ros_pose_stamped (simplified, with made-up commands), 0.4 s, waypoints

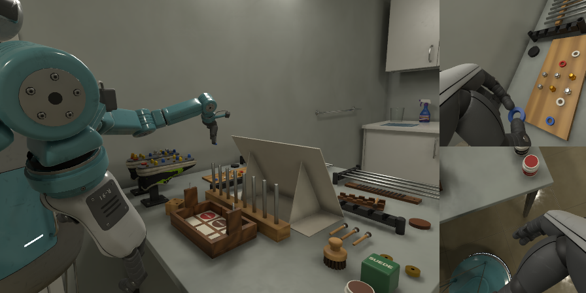R 413 -6 235, -72 23 -65, 69 19 -70, 96, tips 15 -12 123, 21 106 124, 4 106 125. L 173 837 210, 0 0 -100, 39 -92 0, 8, tips 18 -30 107, 18 -62 108, 6 -45 63. Base. Camera 690 -208 416, -42 89 -18, 91 42 -4
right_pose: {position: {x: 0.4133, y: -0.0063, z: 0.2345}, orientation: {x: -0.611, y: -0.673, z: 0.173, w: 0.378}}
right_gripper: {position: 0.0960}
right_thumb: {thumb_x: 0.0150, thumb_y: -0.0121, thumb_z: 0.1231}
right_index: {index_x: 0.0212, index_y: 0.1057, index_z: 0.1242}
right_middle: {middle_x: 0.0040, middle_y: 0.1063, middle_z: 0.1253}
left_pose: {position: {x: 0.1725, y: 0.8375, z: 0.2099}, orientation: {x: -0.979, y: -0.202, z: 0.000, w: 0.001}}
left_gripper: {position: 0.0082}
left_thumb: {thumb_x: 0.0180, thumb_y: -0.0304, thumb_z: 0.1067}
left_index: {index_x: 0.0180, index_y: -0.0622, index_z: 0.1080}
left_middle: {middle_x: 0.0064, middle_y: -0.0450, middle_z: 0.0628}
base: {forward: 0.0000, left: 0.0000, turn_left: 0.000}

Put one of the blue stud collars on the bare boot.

right_pose: {position: {x: 0.4126, y: -0.0057, z: 0.2347}, orientation: {x: -0.612, y: -0.673, z: 0.173, w: 0.378}}
right_thumb: {thumb_x: 0.0150, thumb_y: -0.0120, thumb_z: 0.1231}
right_index: {index_x: 0.0212, index_y: 0.1056, index_z: 0.1243}
left_pose: {position: {x: 0.1716, y: 0.8381, z: 0.2095}, orientation: {x: -0.979, y: -0.202, z: 0.000, w: 0.001}}
left_gripper: {position: 0.0000}
left_thumb: {thumb_x: 0.0178, thumb_y: -0.0334, thumb_z: 0.1048}
left_index: {index_x: 0.0188, index_y: -0.0571, index_z: 0.1058}
base: {forward: 0.0235, left: -0.0402, turn_left: 0.031}
